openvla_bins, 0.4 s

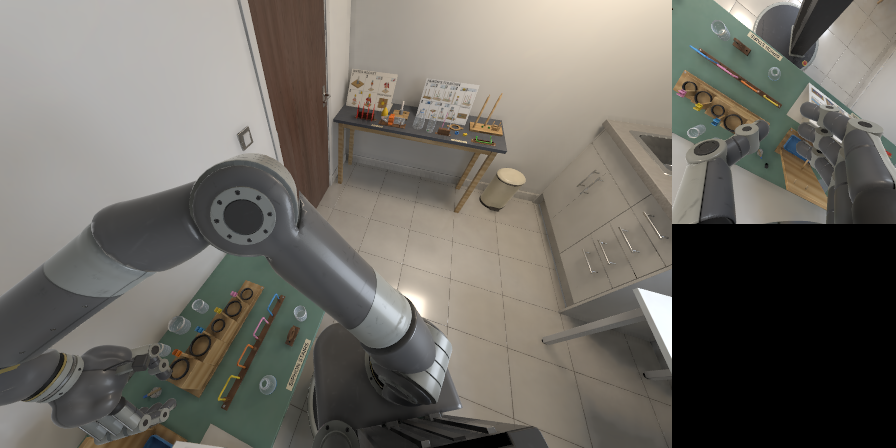R -375 350 470, 23 65 72, 21 69 -69, 38, tips 0 -32 175, 30 29 177, 0 29 177, -30 29 177. Base. Camera 997, 0 -62 -79

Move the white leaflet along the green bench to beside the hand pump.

94 203 94 111 92 82 77 128 124 129 128 131 129 128 131 129 128 131 129 128 128 128
